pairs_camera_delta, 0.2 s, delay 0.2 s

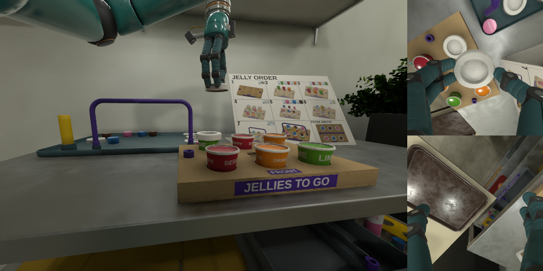R 371 -120 -18, 0 99 17, -73 -11 67, 126, tips 0 -75 146, 12 74 147, -12 74 147. L 34 -133 371, 0 99 16, 36 -15 92, 52, tips 0 35 145, 12 -34 146, -12 -34 146. Base. Head 43 9. Camera 120, 0 -99 -16

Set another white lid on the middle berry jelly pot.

R: position x=+0 y=+0 z=+0 | L: position x=+63 y=+52 z=-26 rotation rx=-0.1 ry=+0.1 rz=-0.2 grip=-14 thumb thumb_x=+0 thumb_y=-13 thumb_z=-3 index index_x=+0 index_y=+12 index_z=-2 middle middle_x=+0 middle_y=+10 middle_z=-2
